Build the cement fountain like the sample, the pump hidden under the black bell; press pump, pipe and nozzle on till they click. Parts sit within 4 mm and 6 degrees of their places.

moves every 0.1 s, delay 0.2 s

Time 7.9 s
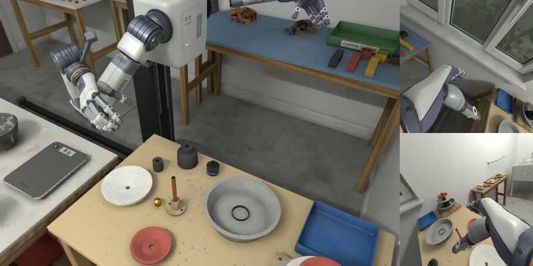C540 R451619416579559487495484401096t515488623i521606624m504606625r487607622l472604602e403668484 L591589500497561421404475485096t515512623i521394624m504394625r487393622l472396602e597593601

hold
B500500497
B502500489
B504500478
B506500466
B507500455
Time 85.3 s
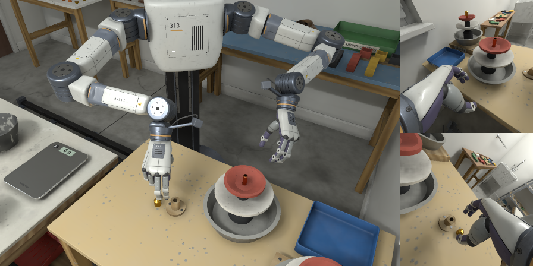C540 R474676400500600495488496401058t515511624i524583625m506584626r490540566l479539559e400623460 L555668429453587483466499594060t515491625i524416625m506416625r490460566l478461560e621625525

R498502500500501500500
hold
hold
hold
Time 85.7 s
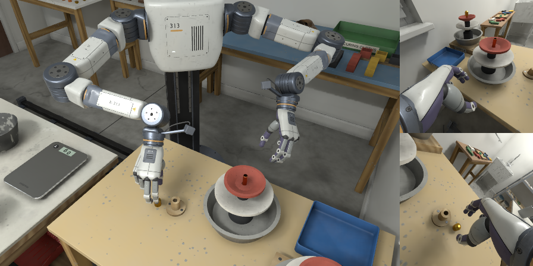C540 R469680401500600495483495402058t515511624i524583625m506584626r490540566l479539559e396624461 L555668429453587483466499594060t515491625i524416625m506416625r490460566l478461560e621625525

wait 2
R499507500500500501500t500505500i500495500m500495500
R499515500
R499522500500500501500i500495500m500495500
R499522499t500504500i500495500m500495500
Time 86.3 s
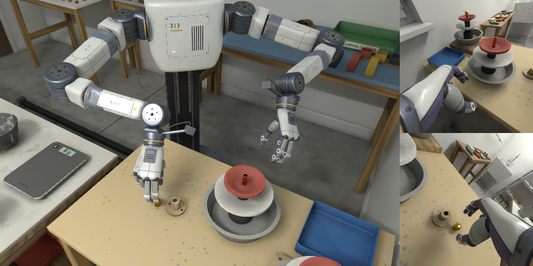C540 R469682401499600495483495402053t515513625i524581625m506581626r490540566l479539559e397625461 L555667429453587483466499594060t515491625i524416625m506416625r490460566l478461560e621625525

R499520499t500504500i500495500m500495500
R499516499t500504500i500495500m500495500
R500510500t500504500i500495500m500494500
Rt500504500i500495500m500494500
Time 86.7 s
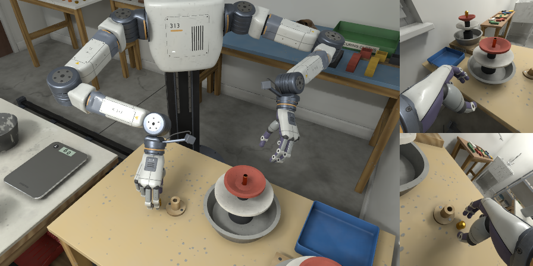C540 R468689401499600495483495402043t515517625i524575625m506576626r490540566l479539559e398628462 L555668429453587483466499594060t515491625i524416625m506416625r490460566l478461560e621625525

Rt500504500i500495500m500494500
Rt500505500i500495500m500494500
Rt500505500i500495500m500494500
Rt500505500i500495500m500494500
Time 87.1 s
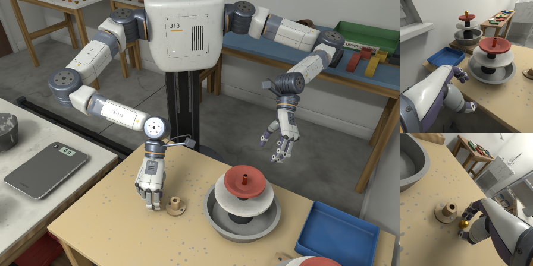C540 R468692401499600495483495402031t515522625i524568625m506568626r490540566l479539559e398630462 L555668429453587483466499594060t515491625i524416625m506416625r490460566l478461560e621625525

Rt500505500i500495500m500494500
Rt500505500i500495500m500494500
Rt500505500i500495500
Rt500502499i500499500m500498499
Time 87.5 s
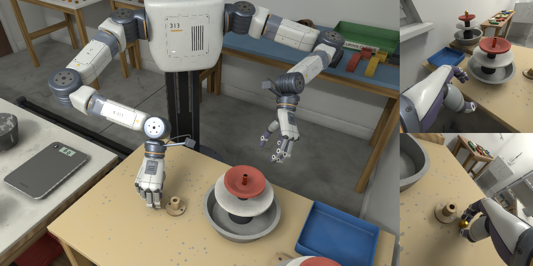C540 R468692401499600495483495402020t515527625i524563626m506561626r490540566l479539559e398630462 L555668429453587483466499594060t515491625i524416625m506416625r490460566l478461560e621625525

Rt500510497i499497498m500495497r500500499l500500499
Rt501517494i499494497m500492495r500500497l500500498
Rt502521493i498491497m499490495l501500497
Rt501517495i499493498m499491496r500500497
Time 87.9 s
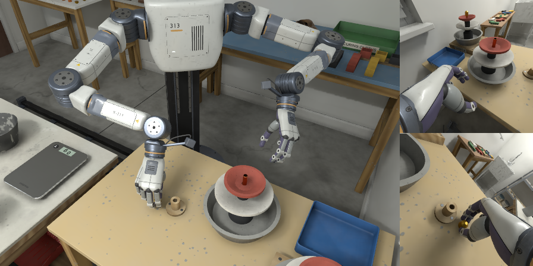C540 R468692401499600495483495402016t515529624i524560625m506560626r490540565l479539559e398630462 L555668429453587483466499594060t515491625i524416625m506416625r490460566l478461560e621625525

Rt501513497i499495499m499492497r500500497l501501497
hold
Ri499494498m500492497r500500497l500500498
R500493500t500513496r500501497l500500498
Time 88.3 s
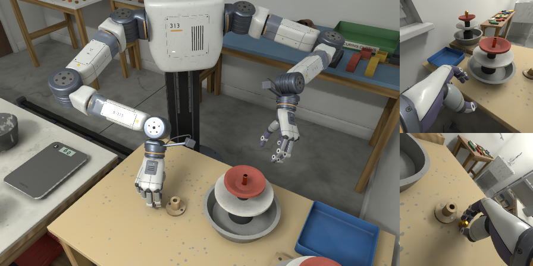C540 R468692401499600495483495402014t516531624i524560625m506560625r490540562l479539556e398630462 L555668429453587483466499594060t515491625i524416625m506416625r490460566l478461560e621625525

R501481500
R505465499500498500500e499482496
R511453498500495500500i499495498r500501498l500501498e501476494
R517447497500491500500e504474493
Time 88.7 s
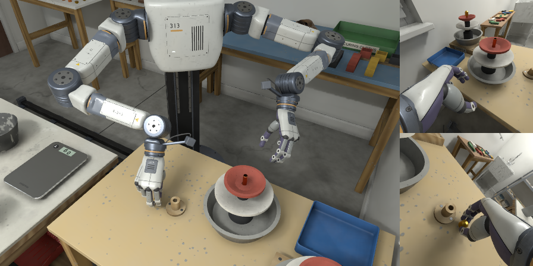C540 R468689401499600495483495402014t515530624i524559625m506560626r490540559l479540553e398629462 L555668429453587483466499594060t515491625i524416625m506416625r490460566l478461560e621625525

R522446496500489500500e509475492
R529450495500489500500t501513496r500501499l500501499
R537455493500489500500t501514495
R545463492500488500500t501516495i499494498m500491496r500501499
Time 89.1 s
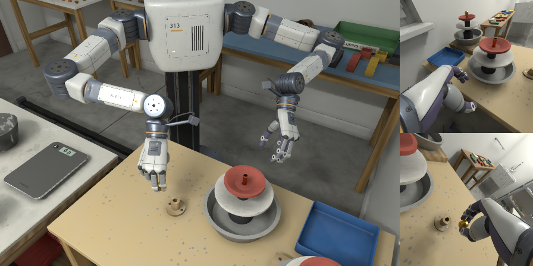C540 R474670399499600495493495400014t515530624i524559625m506560626r490541557l478541551e399619459 L555668429453587483466499594060t515491625i524416625m506416625r490460566l478461560e621625525

R551471490500488500500r500501499
R554478490500489500500e543486489
R556480489500490500500t501513496i499495498m499492496
R555481490500490500500t501514496m499491496
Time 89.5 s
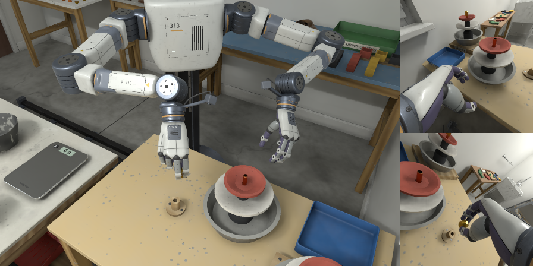C540 R491655396500600495508495400014t515531624i524559625m506560626r490542556l478542551e411613455 L555668429453587483466499594060t515491625i524416625m506416625r490460566l478461560e621625525

R555481490500489500500t501516495i498494498
R554481490499489499500t502518495i498492498m500490496
R553482490499490499500t502519494m500490495
R543491493499492499500m500489495
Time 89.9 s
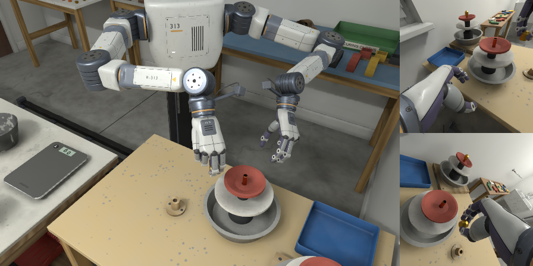C540 R512647392500600496522496403014t515531624i524559625m506559625r490543556l478542551e430608451 L555668429453587483466499594060t515491625i524416625m506416625r490460566l478461560e621625525

R528503495499495500500i498491497e527497504
R513511497499497500500e512503502
Re504503500
hold
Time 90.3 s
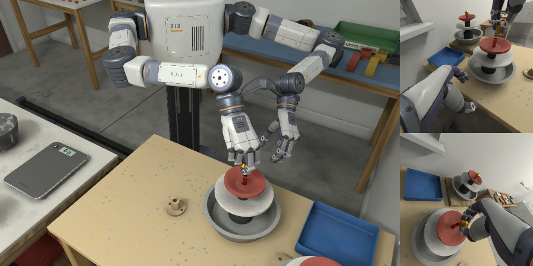C540 R530644388501600495534495406014t515531624i523559625m506559625r490543556l478542551e448606453 L555667429453587483466499594060t515491625i524416625m506416625r490460566l478461560e621624525

hold
hold
hold
hold
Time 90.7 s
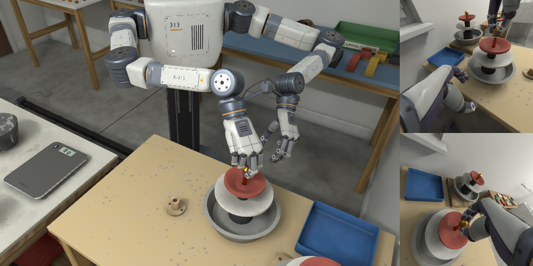C540 R531645388501600495535494406014t515531624i523560625m506559625r490543556l478542551e448607453 L555668429453587483466499594060t515491625i524416625m506416625r490460566l478461560e621624525

hold
R500501500
R500502501499500500500
R499503501
R499503501499500501500
R499504501499500501500
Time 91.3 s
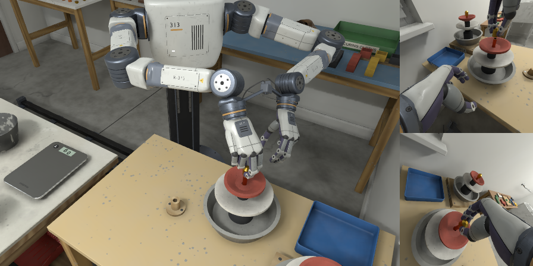C540 R531645388502600494535494406014t515531624i523560625m506559625r490543556l478542551e448607453 L555668429453587483466499594060t515491625i524416625m506416625r490460566l478461560e621624525

R500505501
R500506500
R500506500
R500506500
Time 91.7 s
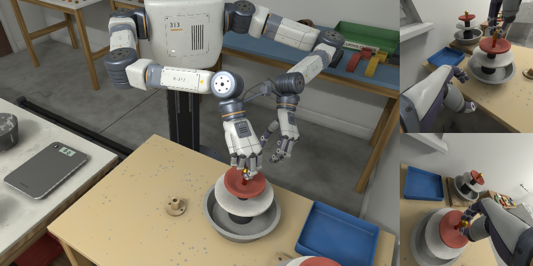C540 R530647389501600493535493406014t515531624i523560625m506559625r490543556l478542551e447608453 L555668429453587483466499594060t515491625i524416625m506416625r490460566l478461560e621624525

R500507501
R500508500
R500510500
R500511500
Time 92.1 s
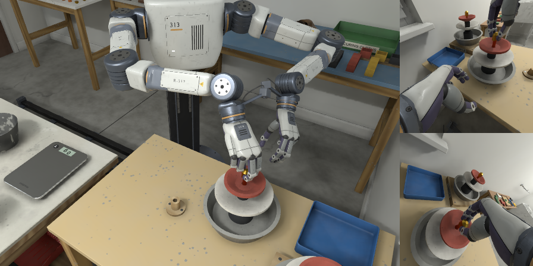C540 R530649389501600492535493406014t515531624i523559625m506559625r490543556l478542551e447609453 L555667429453587483466499594060t515491625i524416625m506416625r490460566l478461560e621624525

R500510500
R500512500
R500514500
R500514500t501518494m499490496
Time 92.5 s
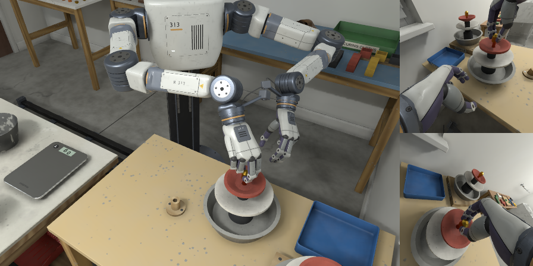C540 R530650389501600492535492406013t515531624i523559625m506559625r490543556l478542551e447610453 L555667429453587483466500594060t515491625i524416625m506416625r490460566l478461560e621624525

hold
hold
hold
Rt500509497i500495498m500495498
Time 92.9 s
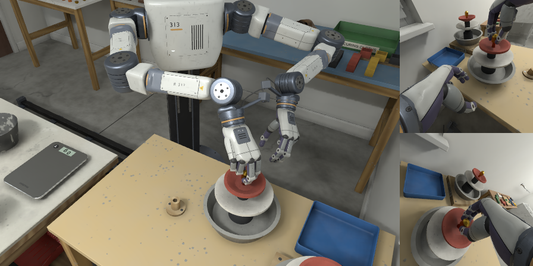C540 R530652389501600492534492406013t516532624i523560625m505559625r490543556l478542551e447611453 L555667429453587483466500594060t515491625i524416625m506416625r490460566l478461560e621624525

R500508499t500499500i500499500m500499500
R500507499t500498500i500502500m500502500
R501504500t500496500i499504500m500504500
R501493500501500500500t500495500i500507500m500508500r500499502l500499501
R500483501501500499500m501508500r500498506l501498505
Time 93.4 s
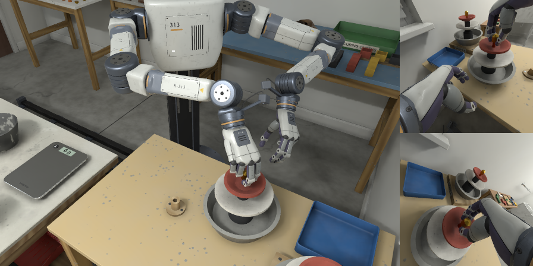C540 R530653388501600493534493406017t516529624i523561625m505560625r490543556l478542551e447612453 L555668429453587483466499594060t515491625i524416625m506416625r490460566l478461560e621624525

R500478500502500499500t499499500m501505500r500499504l500499504
R500480500r500499503l501498504
R501488499502500500500r500499505l501499504
R500495499
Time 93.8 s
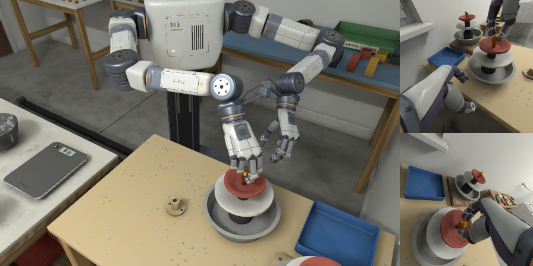C540 R530647389502600495534495406028t515525624i524567625m506568625r490541560l478540555e447609453 L555667429453587483466499594060t515491625i524416625m506416625r490460566l478461560e621624525

Rr500500504l500501503e500496500 Le500500499
Rl500500501
Rl500500501
Rt500500501
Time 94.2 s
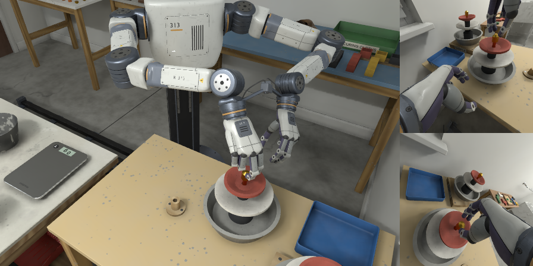C540 R531645389501600496534496406027t515526624i524567625m506568625r490540565l479539559e448607453 L555668429453587483466499594060t515491625i524416625m506416625r490460566l478461560e621624525

Rt500510501i500495500m500490501
hold
Rt500506500i500495500m500495500
Rt500503499i500494500m500497499
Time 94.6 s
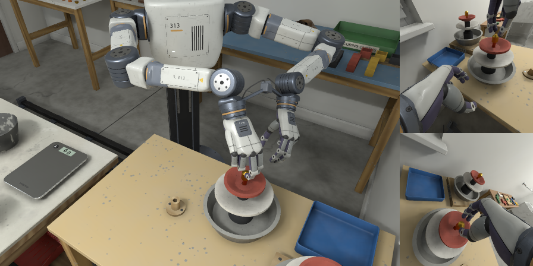C540 R531645389501600496534496406019t515530625i524565626m506563626r490540566l479539559e448607453 L555667429453587483466499594060t515491625i524416625m506416625r490460566l478461560e621624525

Rt500503499i500498500m500497499
Rt501512496i499496498m500493497r500500499l500500499
Rt500504499i500497499m500498499r499500500l501500500
Rt501510496i499493498m500496498r500500498l500501498
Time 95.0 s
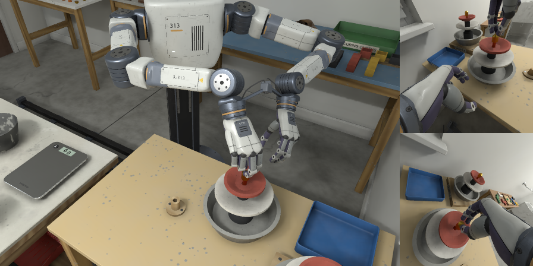C540 R531645389502600496534496406007t515536624i524560625m506557625r490540566l479539559e448607453 L555668429453587483466499594060t515491625i524416625m506416625r490460566l478461560e621624525

R500501500t502515494i499490497m499494497r500500497l501500497
R500504500t500497501i500502500m500501501r500500501l500500501
R500506500t499490504i501504502m500505503l500500502
R500508500r500500502l500500502
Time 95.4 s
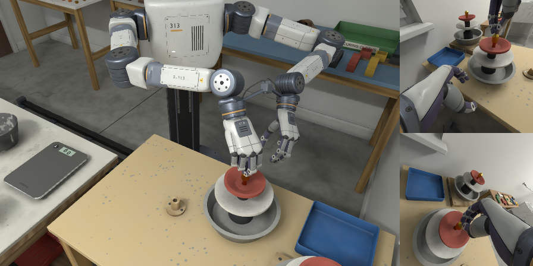C540 R531645389502600496534496406000t516546621i523554624m506553623r490540563l479539557e448607453 L555668429453587483466499594060t515491625i524416625m506416625r490460566l478461560e621624525

R500510500t499488504r500500501l500500501
R500513500t499488503
R500515500t499486504
R499518499t499484504
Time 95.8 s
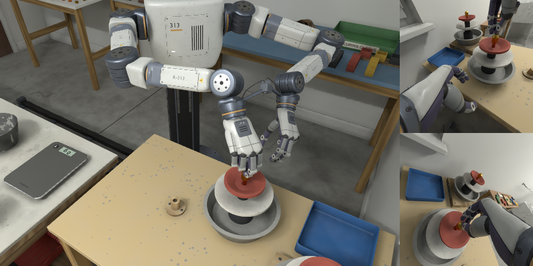C540 R531645389502600495534495406000t515544622i524558626m506558626r490540566l479539559e448607453 L555667429453587483466500594060t515491625i524416625m506416625r490460566l478461560e621624525

R499520499t500482505
R499522499t500481505
R499525498t500479505
R500527498t500477505
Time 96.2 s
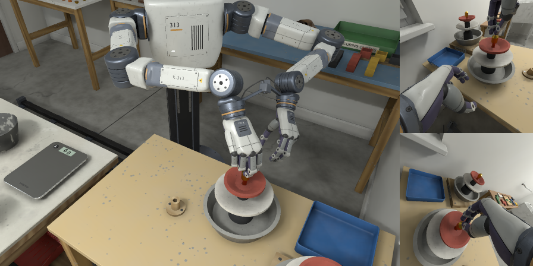C540 R531646389503600494534494406000t515545622i524558626m506558626r490540566l479539560e448608453 L555667429453587483466500594060t515491625i524416625m506416625r490460566l478461560e621624525

R500529498t500475506
R500532498t500473506
R502504495501500500500t500471506
Rt501468506
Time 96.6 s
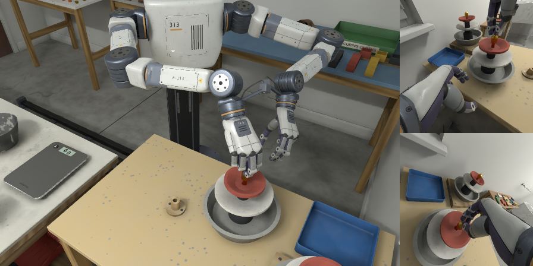C540 R531646389503600494534493406000t515545621i524558626m506558626r490540566l479539560e448608453 L555667430453587483466500594060t515491625i524416625m506416625r490460566l478461560e621624525

Rt501473505
Rt500508499
R499496503499500500500t500518498
Rt500517498
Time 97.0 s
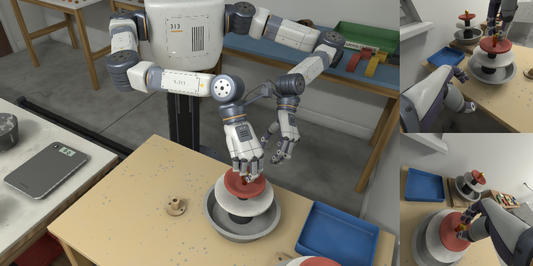C540 R532648387503600495535495406028t515516627i524558626m506558626r490540566l479539560e448609453 L555668428453587484466499594060t515491625i524416625m506416625r490460566l478461560e622624525

Rt500509498
R500499498t500505499
R500495499t500506498
R500494499t499507498 L500501500
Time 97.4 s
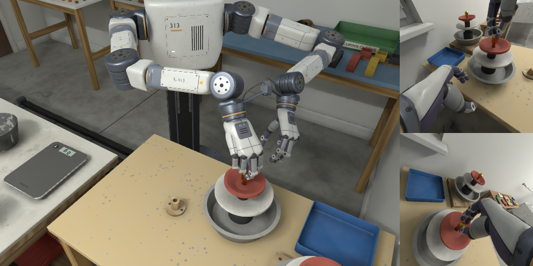C540 R531646388503600495535494406012t515531626i524558626m506558626r490540566l479539560e448609453 L555667429453587483466499594060t515491625i524416625m506416625r490460566l478461560e621624525

R500496499
Rt500501500
Rt500499501
Rt500498501
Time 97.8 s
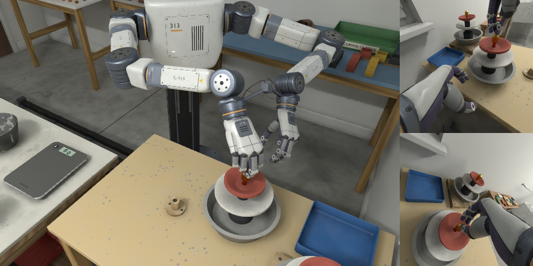C540 R531645388503600495534494406006t515538624i524558626m506558626r490540566l479539560e448608453 L555668429453587483466499594060t515491625i524416625m506416625r490460566l478461560e621624525

R500501500
R500504500
R500507500
R500508500
R500510500
R500513500
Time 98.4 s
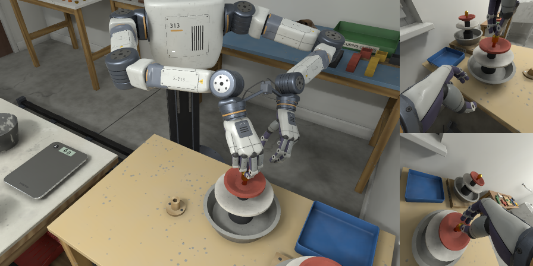C540 R531645388503600494535494406007t515537625i524558626m506558626r490540566l479539560e448608453 L555668429453587483466499594060t515491625i524416625m506416625r490460566l478461560e621624525

R500515499t501498500
R499518498
R500520497t502496501
R500518498
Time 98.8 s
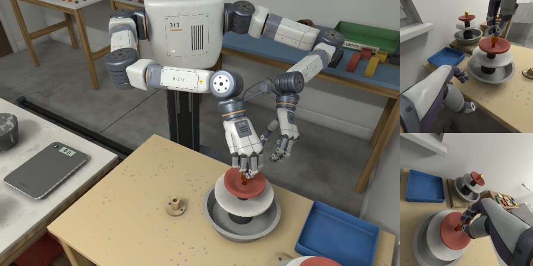C540 R531646389504600494535493406005t514538624i524558626m506558626r490540566l479539560e448609453 L555667429453587483466500594060t515491625i524416625m506416625r490460566l478461560e621624525

R499519498
Rm501498499
R500516496
R500510496t501499500i500498499
